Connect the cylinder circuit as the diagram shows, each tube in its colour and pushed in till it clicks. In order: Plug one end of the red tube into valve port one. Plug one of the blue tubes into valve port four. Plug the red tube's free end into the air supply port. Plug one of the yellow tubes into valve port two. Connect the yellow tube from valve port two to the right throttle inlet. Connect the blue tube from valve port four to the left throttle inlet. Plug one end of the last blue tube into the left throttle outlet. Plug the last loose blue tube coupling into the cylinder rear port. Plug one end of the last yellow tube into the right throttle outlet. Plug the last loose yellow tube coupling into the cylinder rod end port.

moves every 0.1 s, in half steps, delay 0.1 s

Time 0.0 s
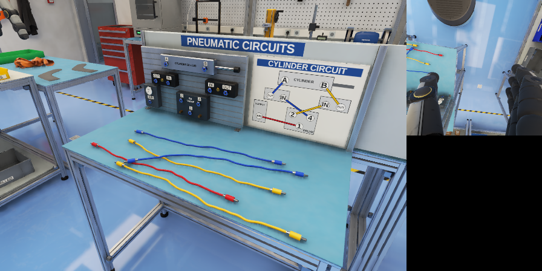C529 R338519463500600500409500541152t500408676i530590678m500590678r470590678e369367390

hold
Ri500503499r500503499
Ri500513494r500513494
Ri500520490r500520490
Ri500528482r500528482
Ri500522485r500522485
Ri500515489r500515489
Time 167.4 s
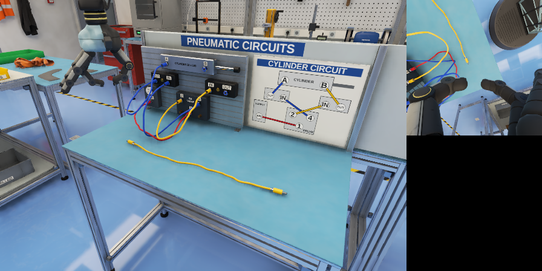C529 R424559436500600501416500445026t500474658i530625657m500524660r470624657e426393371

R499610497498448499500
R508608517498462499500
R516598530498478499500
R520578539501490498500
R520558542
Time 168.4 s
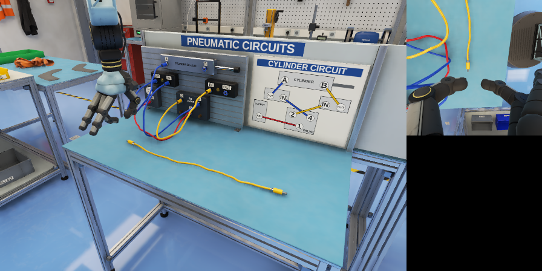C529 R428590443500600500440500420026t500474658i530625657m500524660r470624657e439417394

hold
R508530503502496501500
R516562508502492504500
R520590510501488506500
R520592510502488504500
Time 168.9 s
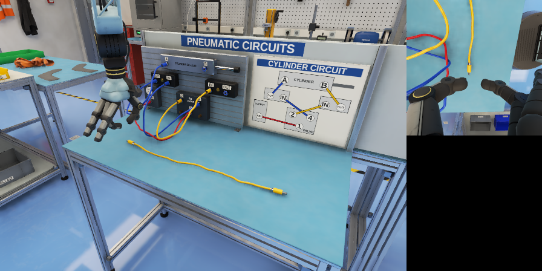C529 R430598444498600501443500418026t500474658i530625657m500524660r470624657e442422397

R511584505503490502500
R505570503
R502554501502498501500
R500538500
R500520500
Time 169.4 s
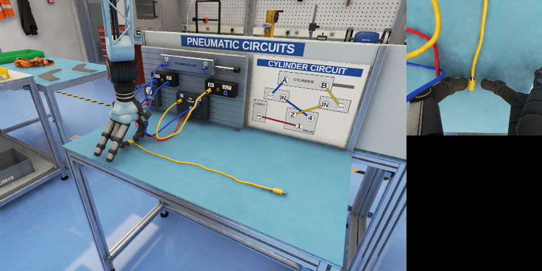C529 R432616446496600502448500415026t500474658i530625657m500524660r470624657e447438406

R500508500
hold
hold
Rt500499502m500501502
hold
hold
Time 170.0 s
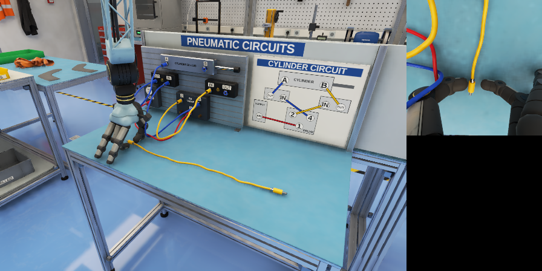C529 R432617446496600502448500415025t500475657i530625657m500523659r470624657e446439408

Rm500501503
hold
Rt500502502m500498502
Rt500504501m500496501
hold
Rt500504501m500496501
Rm500496501
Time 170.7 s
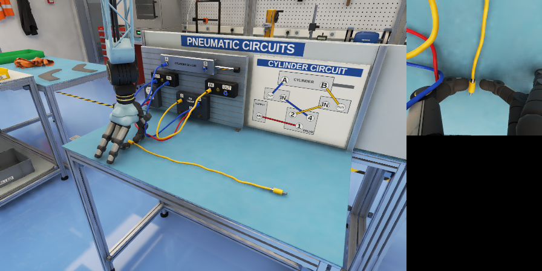C529 R432617446496600503448500415019t500477657i530625657m500520659r470624657e446439408

Rm500496501
Rt500503501m500496501
Rm500496501
Rt500503501m500496501
Rt500499500m500500501
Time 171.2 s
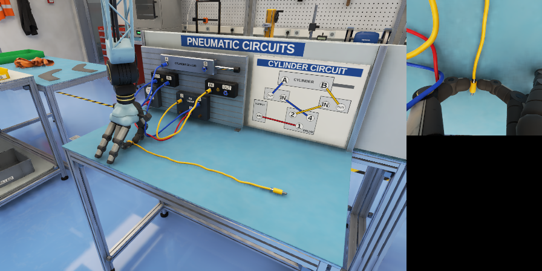C529 R432617446496600503448500415010t500481657i530625657m500514659r470624657e446439408

Rt500508496i500496503m500486493r500498502
Rt500517490i500493506m500473482r500495504
R500506500t500524485i500493506m500465472r500491507
Ri500492506m500466474r500492507
Rr500492506
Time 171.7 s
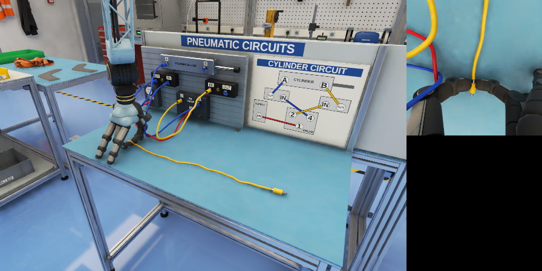C529 R432618446496600502448500415005t500483656i530623658m500511658r470620661e446440408

R500502500i500492506r500492506
R498484496t500523486i500492506r500492506
R493464488i500492506m500465473r500492506
R479446467t500523485i500492506r500492505
R465436444i500492505m500464472r500492505
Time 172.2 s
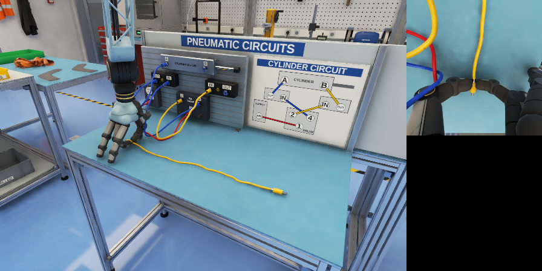C529 R432615444496600502448499415004t500484656i530614665m500512659r470612667e447437405

R467418430i500492505r500493504
R482400433i500492505r500493504
R507384445t500523485i500492505m500464471r500494503e491400396
R530382462i500492504r500495502e493408386
R549398480i500492504r500496502e500430395
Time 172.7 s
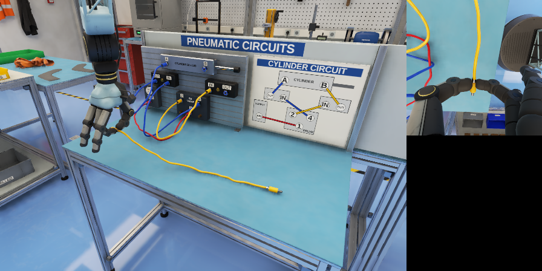C529 R427593430497600503448501415004t500484656i530603672m500512659r470601674e437414393

R561422490i500494503r500496502
R577436495499504502500
R600444501499514502500
R616450502501528503500
R618462506501544503500
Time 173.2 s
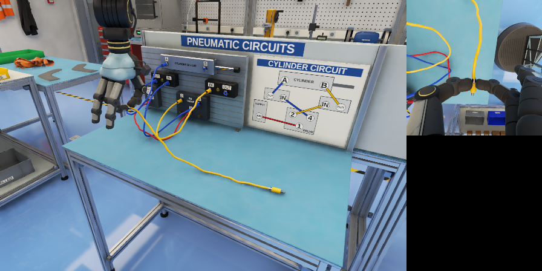C529 R443572427497600502445500417004t500484657i530595676m500512659r470596676e441403369

R611474506502556501500
R597480509502562501500
R589484510503562499500
R586488511503562499500
R582494513503560499500
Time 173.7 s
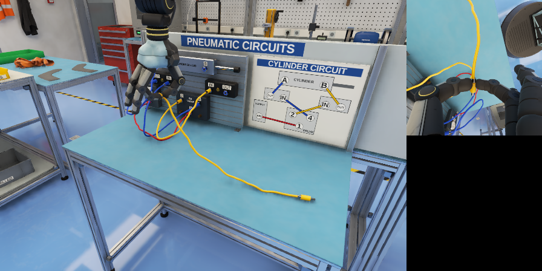C529 R470565428497600505413500451004t500484657i530595676m500512659r470596676e446404360

R579496518503560499500
R578500523503560499500
R578508530503562499500
R578518541503562499500
R575532556501560498500
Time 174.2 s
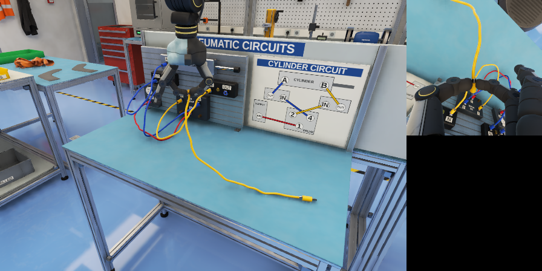C529 R490564433500600509400500502004t500484657i530595676m500512659r470596676e449408364

R573542571501554498500
R569548581501540498500
R563546582502524497500
R551540576502512497500e516566563
R539530568
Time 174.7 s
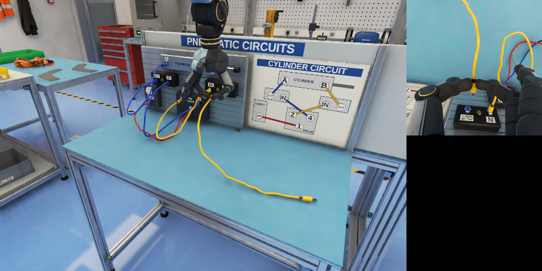C529 R509574451503600509409499542004t500484657i530595676m500512659r470596676e455424381

R531516559
R525508542
R512502522
R503500507
hold
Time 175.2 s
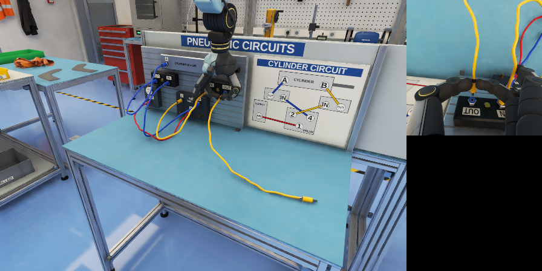C529 R516579463504599509410500544004t500484657i530595676m500512659r470596676e458435389

hold
R502492501
R504486505
R506488509
R506498509
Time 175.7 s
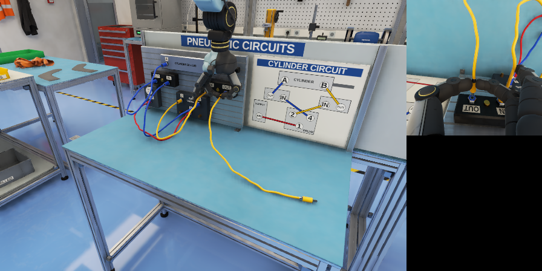C529 R517577464505599510410500544004t500484657i530595676m500512659r470596676e457434389

R505506508
R503506507
R503504507
R503502509
R507500512
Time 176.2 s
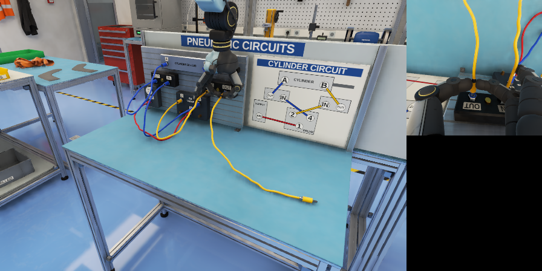C529 R518578466505599510410500544004t500484657i530595676m500512659r470596676e458436390

R507498514
R509498515
R507498514
R503500507
R502498501
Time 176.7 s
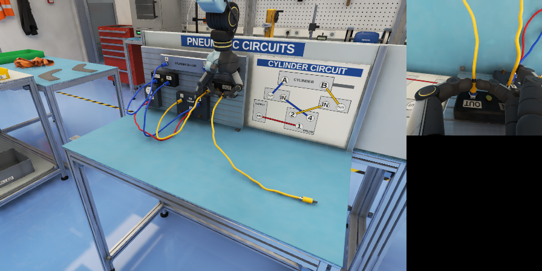C529 R519578467504599510410500544004t500485656i530595676m500512659r470596676e458438391

hold
hold
R500498500t500518489m500471480r500499500
Rt500506497m500488495
Rt500499500m500499500r500501500
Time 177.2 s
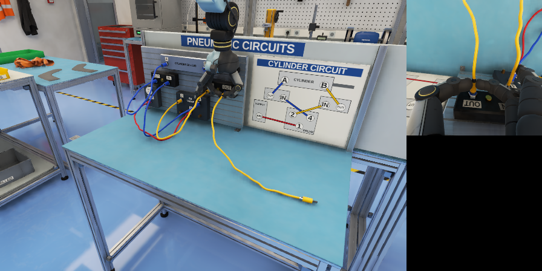C529 R519578467505599510410500544004t500485657i530595676m500512659r470596676e458437391

R500500500m500500499r500501500
Rt500500499m500500499
Rt500500499
R497504493500498500500t500498499m500501499
R495508490500496500500t500493500i500510495m500507499r500509495
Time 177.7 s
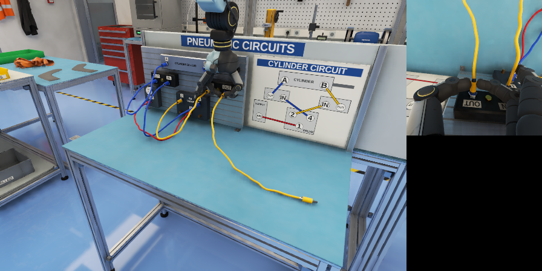C529 R519578467505599510410500544009t500482657i530595676m500514660r470596676e458437391

R495508490t500492500i500519490m500508499r500516491
Ri500520489m500507500r500521487
Rt500499501i500515489m500502501r500519487
hold
Rt500502501i500506495r500508493
